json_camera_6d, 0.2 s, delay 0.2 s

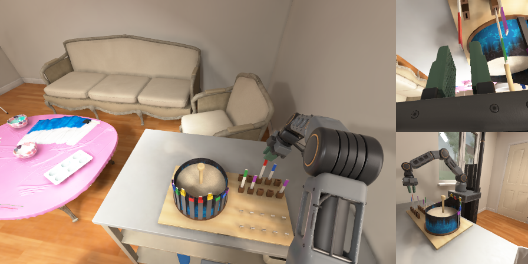R 305 100 785, -32 67 67, -17 66 -73, 20. Base. Camera 1574, 0 -75 -66
{"arm": {"position": [0.305, 0.100, 0.785], "rotation": [0.931, 0.351, 0.096, -0.173, 0.658, -0.733], "gripper": 0.020}, "base": [0.000, 0.000, 0.000]}

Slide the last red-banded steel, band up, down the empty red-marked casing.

{"arm": {"position": [0.305, 0.110, 0.795], "rotation": [0.931, 0.351, 0.096, -0.173, 0.658, -0.733], "gripper": 0.000}, "base": [0.000, 0.000, 0.000]}
